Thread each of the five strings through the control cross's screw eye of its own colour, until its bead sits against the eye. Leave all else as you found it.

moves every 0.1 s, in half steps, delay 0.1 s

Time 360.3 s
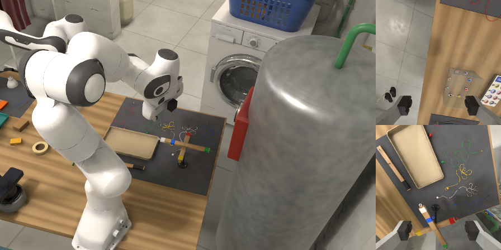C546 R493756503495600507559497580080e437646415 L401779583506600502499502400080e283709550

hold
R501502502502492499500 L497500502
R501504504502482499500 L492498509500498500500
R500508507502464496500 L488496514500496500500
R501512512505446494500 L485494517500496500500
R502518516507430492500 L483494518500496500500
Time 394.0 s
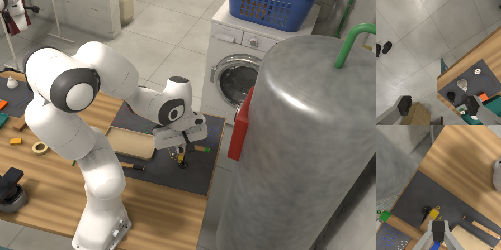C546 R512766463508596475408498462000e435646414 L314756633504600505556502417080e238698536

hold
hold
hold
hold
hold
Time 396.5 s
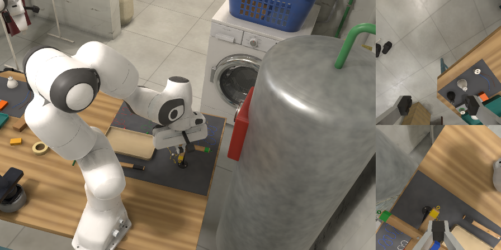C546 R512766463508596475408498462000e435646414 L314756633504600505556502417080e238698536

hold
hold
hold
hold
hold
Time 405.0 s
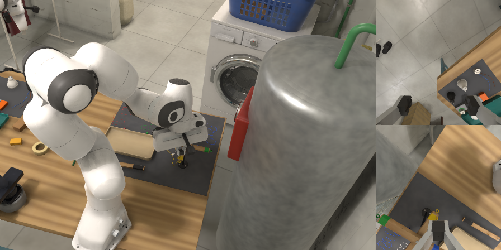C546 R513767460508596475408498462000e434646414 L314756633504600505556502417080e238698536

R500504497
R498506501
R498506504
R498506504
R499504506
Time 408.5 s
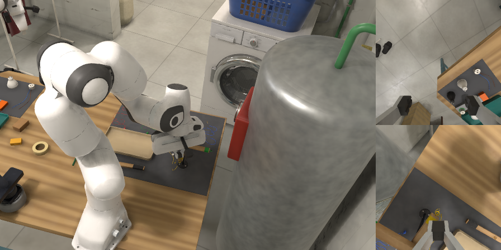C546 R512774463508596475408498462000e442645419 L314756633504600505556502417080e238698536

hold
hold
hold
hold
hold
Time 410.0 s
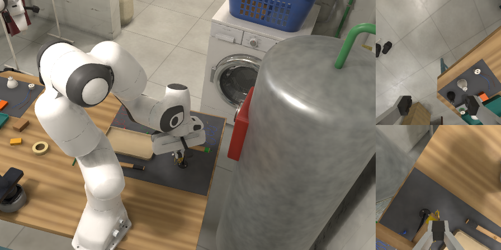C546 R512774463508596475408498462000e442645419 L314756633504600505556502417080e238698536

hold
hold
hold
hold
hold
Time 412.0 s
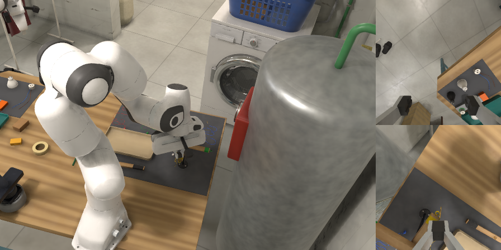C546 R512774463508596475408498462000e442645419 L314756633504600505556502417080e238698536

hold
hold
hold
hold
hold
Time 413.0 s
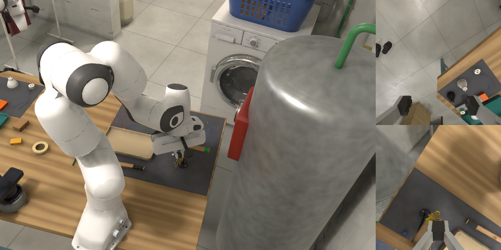C546 R512774463508596475408498462000e442645419 L314756633504600505556502417080e238698536

hold
R502496499
R500492497503500500500
R502488496506500501500
R504484495507500502500
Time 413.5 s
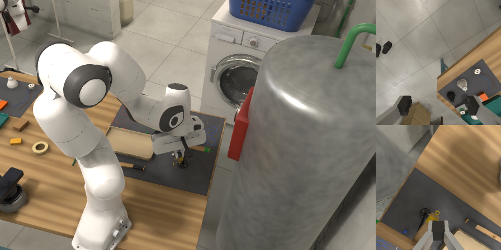C546 R512773463508597477408499462000e440646417 L314756633504600505556502417080e238698536

R506480491505500504500e476504488
R506478491507500502500
R504480492507500502500
R504484495507500502500
R505488496504502502500
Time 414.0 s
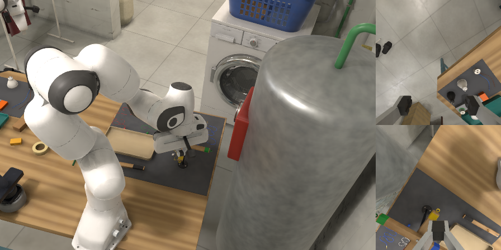C546 R513767461505598483408499461000e434646413 L314756633504600505556502417080e238698536

R502492496
R502496499501500502500
hold
hold
hold
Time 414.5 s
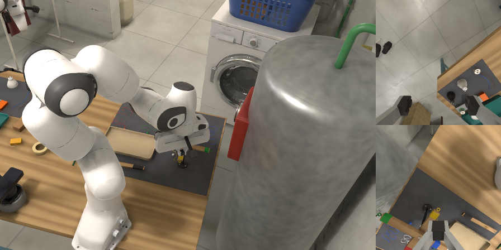C546 R514766460504599484408498462000e434647412 L314756633504600505556502417080e238698536

hold
hold
hold
hold
hold
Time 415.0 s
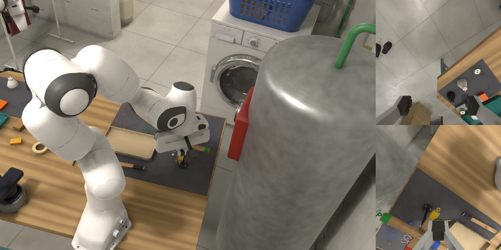C546 R514766460504599484408498462000e434647412 L314756633504600505556502417080e238698536

hold
hold
hold
hold
hold
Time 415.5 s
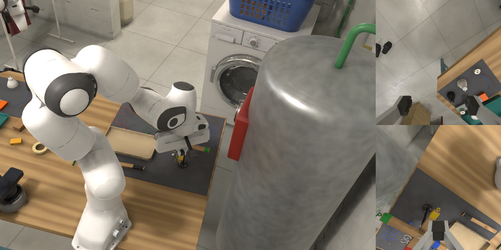C546 R514766460504599484408498462000e434647412 L314756633504600505556502417080e238698536

hold
hold
hold
hold
hold
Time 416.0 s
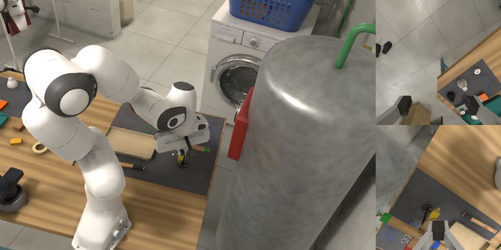C546 R514766460504599484408498462000e434647412 L314756633504600505556502417080e238698536

hold
hold
hold
hold
hold
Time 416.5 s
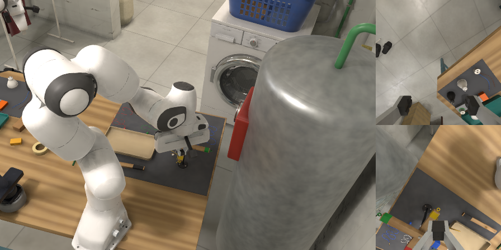C546 R514766460504599484408498462000e434647412 L314756633504600505556502417080e238698536

hold
hold
hold
hold
hold
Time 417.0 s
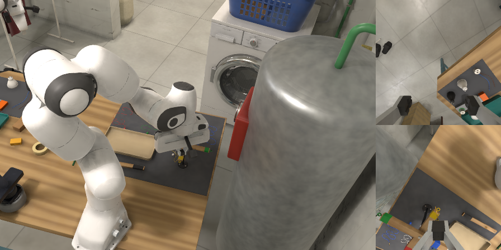C546 R514766460504599484408498462000e434647412 L314756633504600505556502417080e238698536

hold
hold
hold
hold
hold
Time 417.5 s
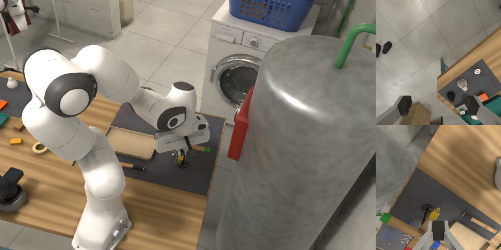C546 R514766460504599484408498462000e434647412 L314756633504600505556502417080e238698536

hold
hold
hold
hold
hold
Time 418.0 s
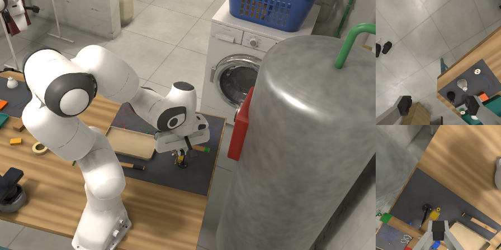C546 R514766460504599484408498462000e434647412 L314756633504600505556502417080e238698536

hold
hold
hold
hold
hold
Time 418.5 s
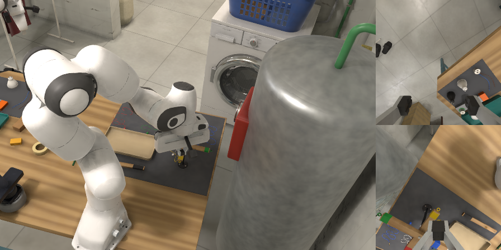C546 R514766460504599484408498462000e434647412 L314756633504600505556502417080e238698536

hold
hold
hold
hold
hold
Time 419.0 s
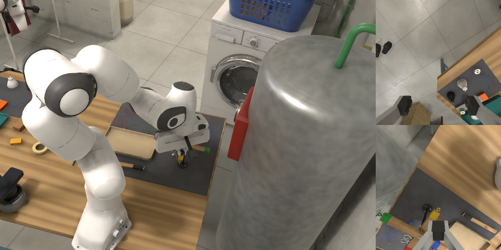C546 R514766460504599484408498462000e434647412 L314756633504600505556502417080e238698536

hold
hold
hold
hold
hold
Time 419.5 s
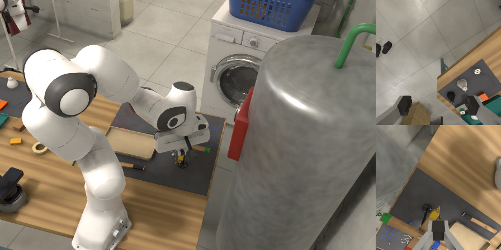C546 R514766460504599484408498462000e434647412 L314756633504600505556502417080e238698536

hold
hold
hold
hold
hold
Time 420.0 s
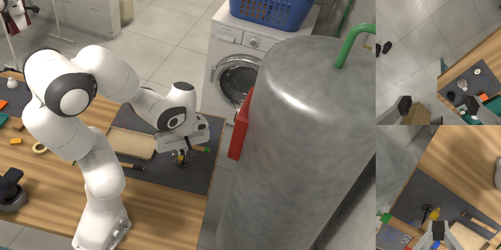C546 R514766460504599484408498462000e434647412 L314756633504600505556502417080e238698536

hold
hold
hold
hold
hold
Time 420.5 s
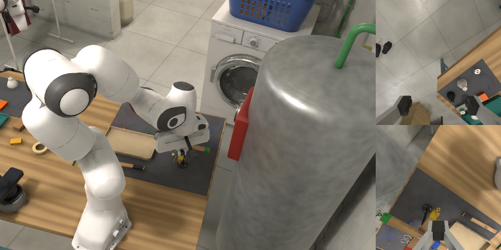C546 R514766460504599484408498462000e434647412 L314756633504600505556502417080e238698536

hold
hold
hold
hold
hold
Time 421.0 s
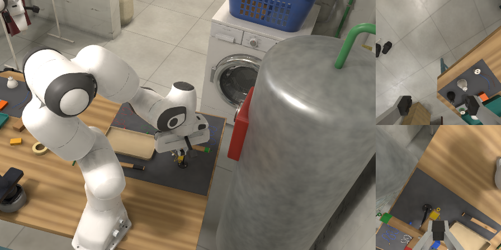C546 R514766460504599484408498462000e434647412 L314756633504600505556502417080e238698536

hold
R488504504500494500500
R474508512500484503500
R453512524499472508500
R433518534500462513500
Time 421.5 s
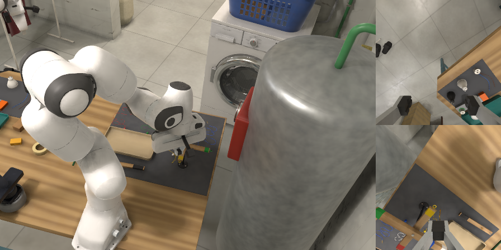C546 R508768463503599484413495451000e433647410 L314756633504600505556502417080e238698536

R417522546498450514500
R410524556498442514500
R414524568504438509500
R428520580511438504500
R453512594514438502500
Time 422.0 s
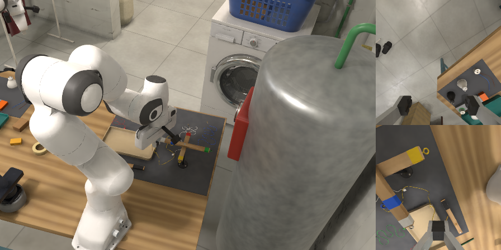C546 R485774480503599487452490413000e438646410 L314756633504600505556502417080e238698536

R479506604517438499500
R506506611517438499500
R528510612514436499500
R542522608510438500500
R548532606509438498500
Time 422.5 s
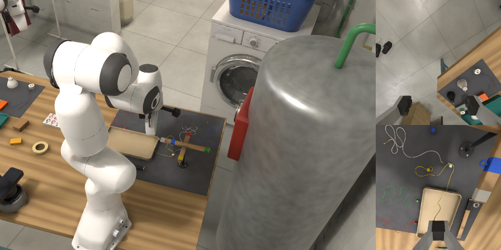C546 R487777509507600502511502401000e454646430 L314756633504600505556502417080e238698536

R552538604508438497500
R553540603508440494500
R557542605507438492500e576550580
R558544606506436491500
R555544602508440491500
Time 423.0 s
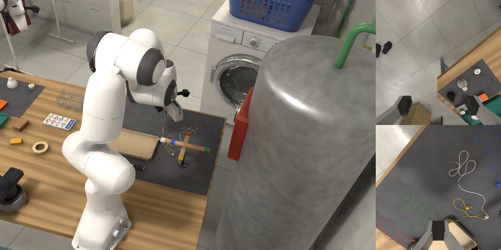C546 R501788538508599511567503426000e473659454 L314756633504600505556502417080e238698536

R546542590508446491500
R538540569507456492500
R529540551505464494500
R516540528504474495500
R505538506504484495500
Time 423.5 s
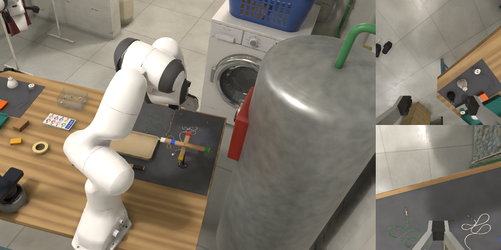C546 R508799555508598517591500458000e485673466 L314756633504600505556502417080e238698536

R496534485503492498500
R491530472
R490526470
R489520473
R490514477
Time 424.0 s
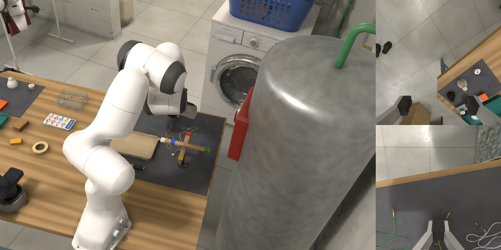C546 R506807549508598519592500461000e485675468 L314756633504600505556502417080e238698536

R492508483
R496504488
R497502492500500500513
hold
hold
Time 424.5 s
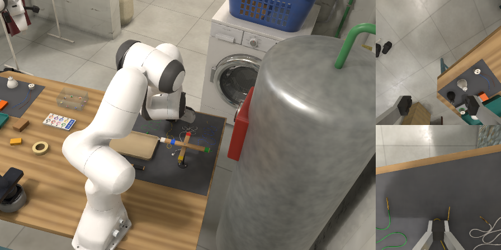C546 R505808546508598519592500462000e484674468 L314756633504600505556502417080e238698536

hold
hold
hold
hold
hold
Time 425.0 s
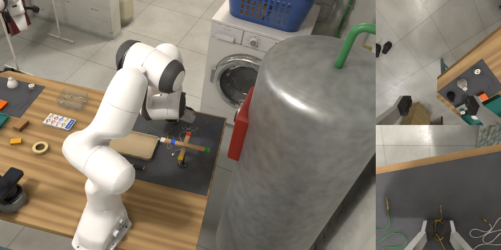C546 R505808546508598519592500462013e484674468 L314756633504600505556502417080e238698536

hold
hold
hold
R502498499
R499492496
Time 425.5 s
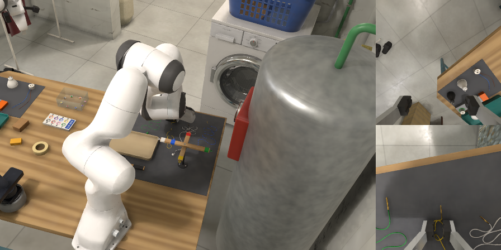C546 R505808546508598519592500462013e484674468 L314756633504600505556502417080e238698536

R496486491
R493482485
R491480479
R490482477
R491488484
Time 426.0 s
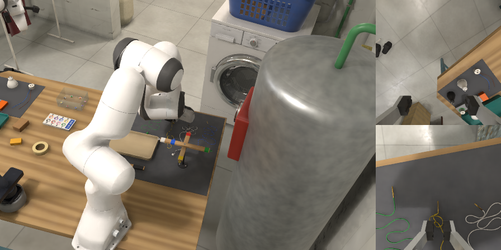C546 R503803542508598520592500461013e482669463 L314756633504600505556502417080e238698536

R494494489
hold
hold
hold
R501502502502496499500
R501506504506492498500
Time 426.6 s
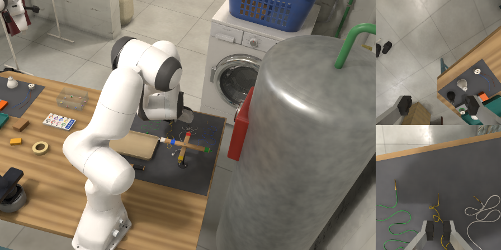C546 R503803540508598520593500463013e482668463 L314756633504600505556502417080e238698536

R500512507510488497500
R500516507510484497500
R503516508509486496500
R502516506508490497500
R498514504
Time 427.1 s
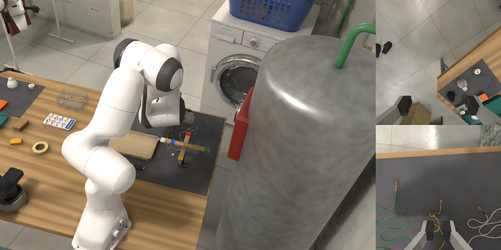C546 R503806542508595529597500474013e483672467 L314756633504600505556502417080e238698536

R501512502
R500508503
R502504499
hold
R500502500
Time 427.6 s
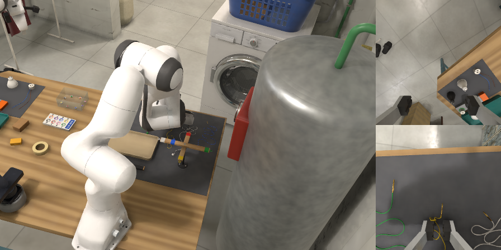C546 R503808542508595530597500474013e483674468 L314756633504600505556502417080e238698536

hold
R500500500500500500496
R500500500
hold
hold
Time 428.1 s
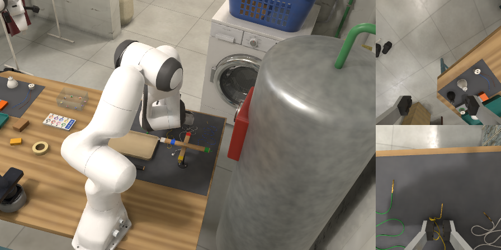C546 R503809542508595530597500474008e483674469 L314756633504600505556502417080e238698536

R500500500500500500497
hold
R500500500500500500497
hold
hold
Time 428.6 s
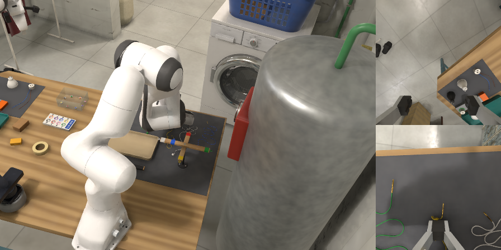C546 R503809542508595530597500474000e483674469 L314756633504600505556502417080e238698536

hold
hold
hold
hold
R499490498
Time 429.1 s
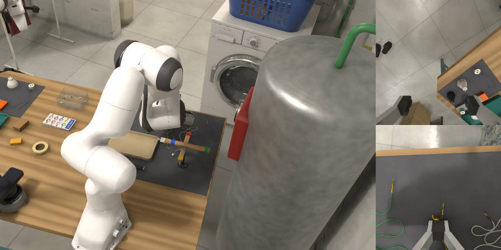C546 R503809542508595530597500474000e483674469 L314756633504600505556502417080e238698536

R499478496500502500500
R498456491496508501500
R498436484492514503500
R494422479491520504500e479442436
R493426475489522506500e468444439
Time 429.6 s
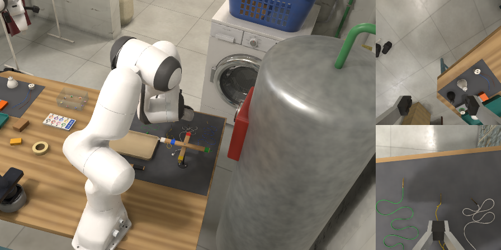C546 R502795539509596525593500464000e480663458 L314756633504600505556502417080e238698536

R493442480491516504500
R497464487492510503500
R498484494
hold
R500500500
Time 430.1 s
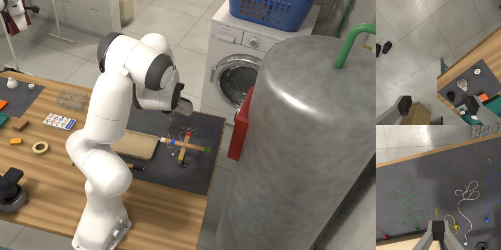C546 R501786536509598519590500457000e476657450 L314756633504600505556502417080e238698536

hold
hold
hold
hold
hold
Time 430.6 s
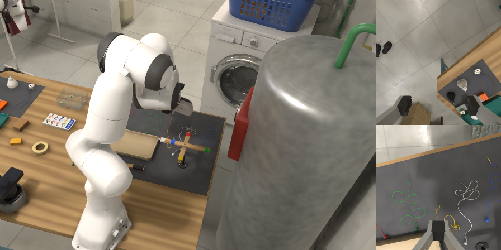C546 R501786536509598519590500457000e476657450 L314756633504600505556502417080e238698536

hold
hold
hold
hold
hold
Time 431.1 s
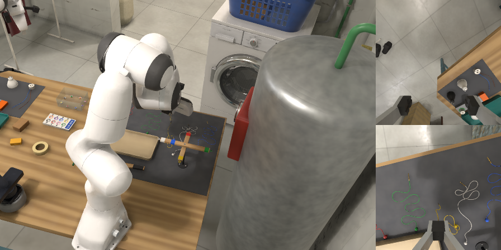C546 R501786536509598519590500457000e476657450 L314756633504600505556502417080e238698536

hold
hold
hold
hold
hold
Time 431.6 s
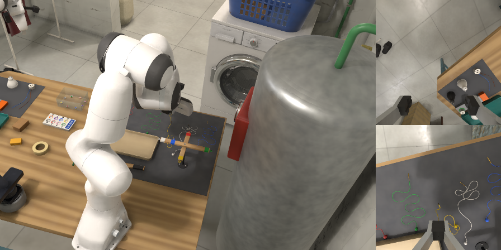C546 R501786536509598519590500457000e476657450 L314756633504600505556502417080e238698536

hold
hold
hold
hold
hold
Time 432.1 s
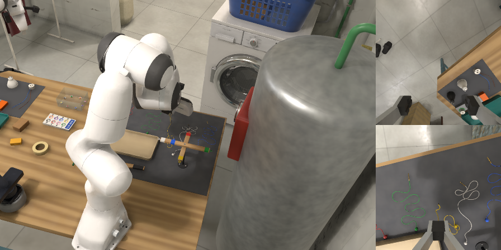C546 R501786536509598519590500457000e476657450 L314756633504600505556502417080e238698536

hold
R499500498500502500500
R496496491500506500500
R491492482498514501500
R482484466497526502500
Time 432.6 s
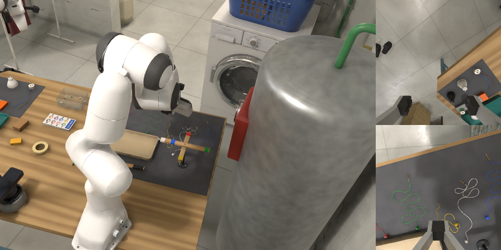C546 R500785534509598518587501452000e474656449 L314756633504600505556502417080e238698536

R471478452494538502500
R463470435493552500500
R457466420492562499500
R457464417493564498500
R457468417493562498500
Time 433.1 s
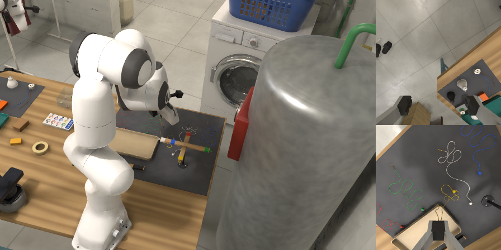C546 R491777515516599507552497415000e457647434 L314756633504600505556502417080e238698536

R457474414494564499500
R459480410494568499500
R470488405494568502500
R483492405492568506500
R501494406490568507500
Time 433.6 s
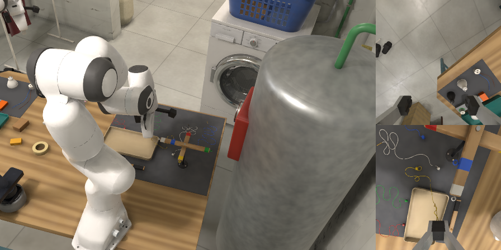C546 R482773490514599492490493401000e440646413 L314756633504600505556502417080e238698536

R520494411488568507500e461508462
R544486419488568501500
R561476428489568496500
R574468441493566490500
R579466455496562485500
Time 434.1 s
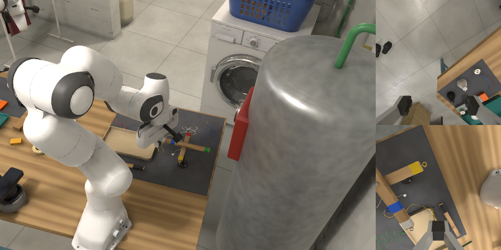C546 R495768469504598479431488428000e431648407 L314756633504600505556502417080e238698536

R573470470497554482500
R561478481498544484500
R547488492497532487500
R534498499497522490500
R521504501498512494500
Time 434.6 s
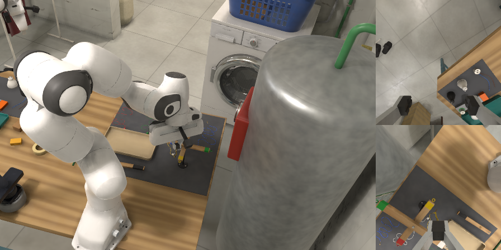C546 R510763465508597475408497460000e432647413 L314756633504600505556502417080e238698536

R510506500
R503504500
hold
hold
R500500500502500499500
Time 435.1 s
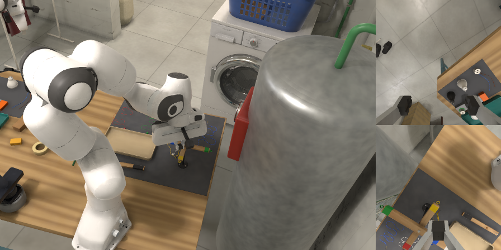C546 R511764465508596475408498462000e433647414 L314756633504600505556502417080e238698536

hold
hold
hold
hold
hold
